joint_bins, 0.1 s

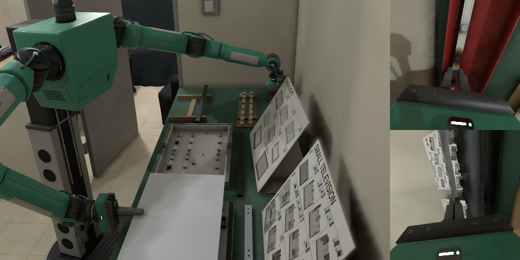R joints 55 77 -116 112 -82 -61 60, 494 -397 73, 97 25 -1, -1 0 -100, 2. L joints 65 46 -70 35 -101 58 -93, 751 632 25, 31 6 -95, -94 -17 -31, 15. Torso joints 725. Base. Camera 1009 -1196 814, -33 83 -46, 94 35 -5

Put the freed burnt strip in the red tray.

128 128 128 128 128 128 128 0 128 128 128 129 128 128 129 69 128 128 128 128
